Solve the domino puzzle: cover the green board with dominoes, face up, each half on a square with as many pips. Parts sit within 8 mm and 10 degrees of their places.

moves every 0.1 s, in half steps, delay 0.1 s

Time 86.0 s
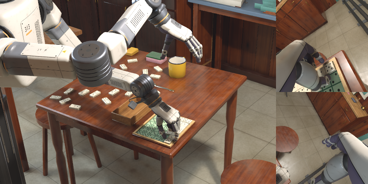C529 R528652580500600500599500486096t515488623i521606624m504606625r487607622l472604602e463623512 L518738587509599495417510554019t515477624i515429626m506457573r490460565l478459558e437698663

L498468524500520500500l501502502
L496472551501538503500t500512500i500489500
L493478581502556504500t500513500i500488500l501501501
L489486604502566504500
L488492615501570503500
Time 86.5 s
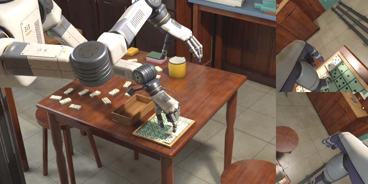C529 R528652580500600500599500486096t515488623i521606624m504606625r487607622l472604602e463623512 L517731596507600494431509572032t515485624i515421626m506457574r490460566l479461560e441692676

L488496615501570503500
L488498615501570503500
L489500613503572502500
L489500616502572501500
L488500615502572501500
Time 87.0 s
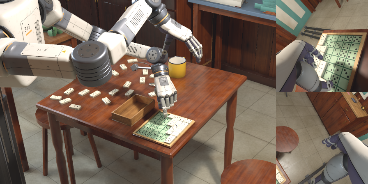C529 R528652580500600500599500486096t515488623i521606624m504606625r487607622l472604602e463623512 L514730624502600494484506599038t515490624i515417626m506457574r490460566l479461559e444678696

L488498615502570501500
L486498614503572502500
L486498614504572500500
L486500614504570500500
L486504614504570500500
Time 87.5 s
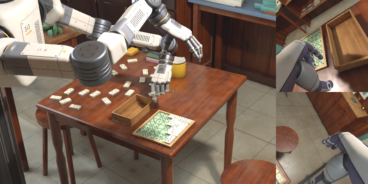C529 R528652580500600500599500486096t515488623i521606624m504606625r487607622l472604602e463623512 L510730653499600496544504590038t515490624i515417626m506457574r490460566l479461559e449670699

L487512608504566500500
L488520594503558499500
L491526573502544501500
L494526547502532501500
L498520524503518499500
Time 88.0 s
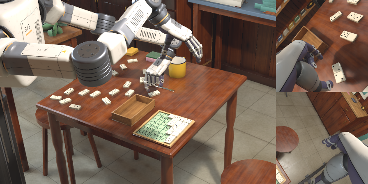C529 R528652580500600500599500486096t515488623i521606624m504606625r487607622l472604602e463623512 L507733677499600498582502557038t515490624i515417626m506457574r490460566l479461559e454666699

L497512510503508499500
hold
hold
L500500500
L502502501
L503516499
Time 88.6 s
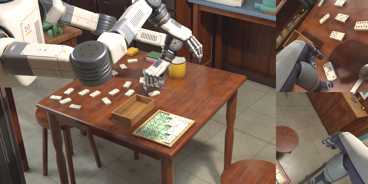C529 R528652580500600500599500486096t515488623i521606624m504606625r487607622l472604602e463623512 L507736680499600499587502550038t515490624i515417626m506457574r490460566l479461559e455666698

L501530498502500501500
L501532498
L501524498t500494500i500505500
L500514500
L500506500t500494500
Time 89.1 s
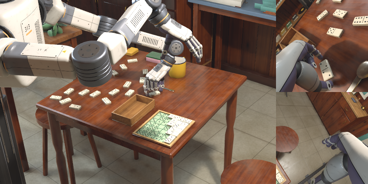C529 R528652580500600500599500486096t515488623i521606624m504606625r487607622l472604602e463623512 L507741680498600500587502550037t515489624i515418626m506457574r490460566l479461559e456667694

Lt501496500i500505500
L500502500
Lt501500500i500501500
Lt500495499i500505499m500500499r500500499
Lt501490499i501509499m500500497r500500497l500500497
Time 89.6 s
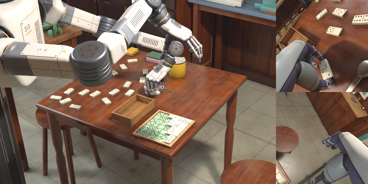C529 R528652580500600500599500486096t515488623i521606624m504606625r487607622l472604602e463623512 L507742680499600500587501550031t515485624i515423626m506457574r490460566l479461559e457667694

L500494500t500488499i501511498l501500497
L500478500m500500497r500500497
L501462489500496500500t501487498i501512498m500500497r500500497l501499498
L503450470502488497500m500500497l501500498
L507448439503480495500m500500497r500500497l500500498
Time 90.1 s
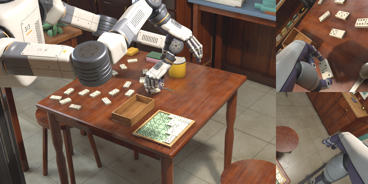C529 R528652580500600500599500486096t515488623i521606624m504606625r487607622l472604602e463623512 L507737679499600500586501552029t515484624i515424625m506456569r490460561l479460556e456667696

L511450407504478493500m500500497r500500497l500500498e497498505
L516462383504476493500e511504485
L517480372503478495500m500500497r500499498l500499498
L518498370503478495500
L518512370503478495500
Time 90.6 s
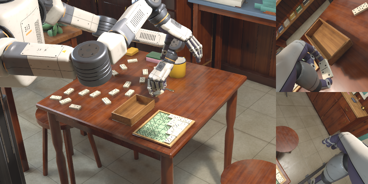C529 R528652580500600500599500486096t515488623i521606624m504606625r487607622l472604602e463623512 L511728653504600504574495567029t515484624i515424625m506456565r490460558l479460553e456667695

L517516372506476494500t500488498m500499498r500499499l500499499
L517516376506476494500
L515512389504478493500
L511514412503482495500r499499499
L508516442502486497500
